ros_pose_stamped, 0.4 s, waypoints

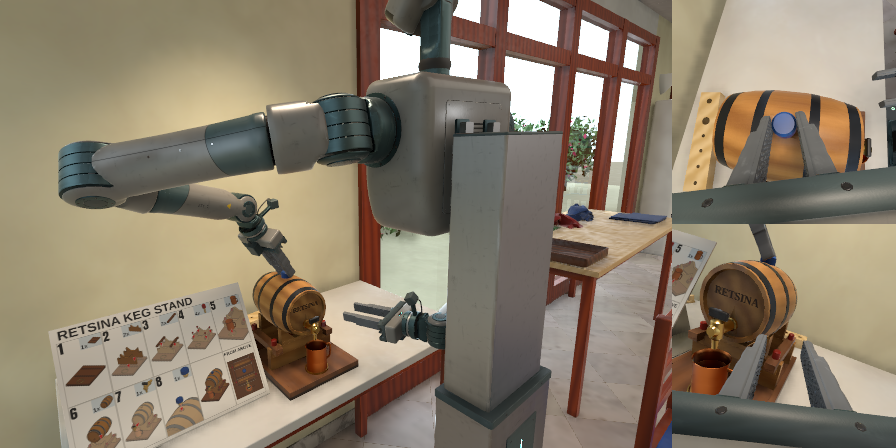R 289 29 165, 96 27 -7, 27 -95 13, 44. L 455 144 272, 15 -56 -81, -97 -26 0, 30. Base. Camera -463 671 636, 77 -60 -21, -62 -78 -3
right_pose: {position: {x: 0.2892, y: 0.0288, z: 0.1651}, orientation: {x: -0.716, y: -0.145, z: -0.681, w: 0.048}}
right_gripper: {position: 0.0440}
left_pose: {position: {x: 0.4549, y: 0.1444, z: 0.2718}, orientation: {x: 0.755, y: -0.580, z: 0.243, w: 0.184}}
left_gripper: {position: 0.0305}
base: {forward: 0.0000, left: 0.0000, turn_left: 0.000}

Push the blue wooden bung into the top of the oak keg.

right_pose: {position: {x: 0.2871, y: -0.0338, z: 0.1826}, orientation: {x: -0.717, y: -0.145, z: -0.681, w: 0.048}}
right_gripper: {position: 0.0590}
left_pose: {position: {x: 0.4552, y: 0.1451, z: 0.2740}, orientation: {x: 0.756, y: -0.580, z: 0.240, w: 0.184}}
left_gripper: {position: 0.0545}
base: {forward: -0.0001, left: -0.0001, turn_left: 0.000}
